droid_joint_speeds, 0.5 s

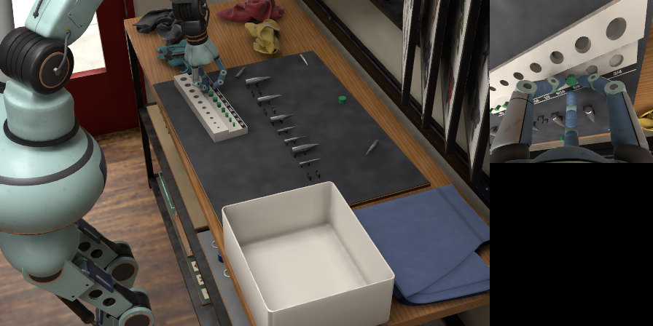R joints -33 43 104 -26 22 17, 427 265 50, 14 -2 -99, 78 62 10, 23, tips 0 -19 145, 18 11 146, -16 9 145. Torso joints 282. Base. Camera -45 -1430 1151, 25 74 -62, 94 -34 -3

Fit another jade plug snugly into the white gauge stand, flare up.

[0.07, -0.13, 0.13, 0.02, -0.02, -0.09, 0.77, 0.000, -0.006, 0.002, 0.006, 0.001, 0.002, -0.009, 0.005, 0.002, 0.000, 0.000, 0.000, 0.000]
